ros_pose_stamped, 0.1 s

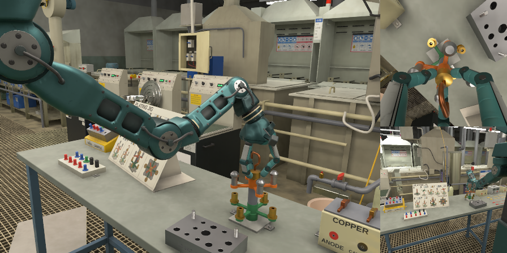R 633 -139 158, 0 0 -100, -47 88 0, 31, tips 0 -23 151, 21 12 151, -21 12 151. Base. Camera -85 -585 491, 69 68 -24, 71 -71 1
pose: {position: {x: 0.6332, y: -0.1390, z: 0.1578}, orientation: {x: 0.244, y: -0.970, z: -0.002, w: 0.000}}
gripper: {position: 0.0311}
thumb: {thumb_x: 0.0000, thumb_y: -0.0235, thumb_z: 0.1505}
index: {index_x: 0.0211, index_y: 0.0122, index_z: 0.1512}
middle: {middle_x: -0.0206, middle_y: 0.0119, middle_z: 0.1511}
base: {forward: 0.0000, left: 0.0000, turn_left: 0.000}

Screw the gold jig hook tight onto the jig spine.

pose: {position: {x: 0.6324, y: -0.1395, z: 0.1577}, orientation: {x: 0.449, y: -0.893, z: -0.001, w: 0.000}}
gripper: {position: 0.0248}
thumb: {thumb_x: 0.0000, thumb_y: -0.0203, thumb_z: 0.1497}
index: {index_x: 0.0159, index_y: 0.0090, index_z: 0.1494}
middle: {middle_x: -0.0156, middle_y: 0.0088, middle_z: 0.1493}
